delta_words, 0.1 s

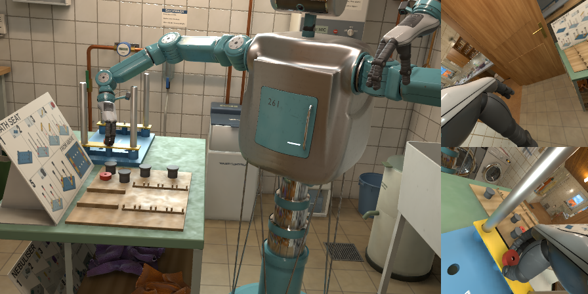R -370 527 1514, -6 100 -2, 29 0 -96, 31, tips 14 24 124, 22 70 125, 4 70 125. L 360 136 884, 0 100 0, 81 1 58, 96, tips 15 12 123, 21 -106 124, 4 -106 125. Base. Camera 610, 2 33 94, 100 -8 0

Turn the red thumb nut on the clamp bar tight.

R left 1 up 1 near 1 cw 28 tipright 7 close 15t502513497i499492499m500497499 L right 0 B500500500
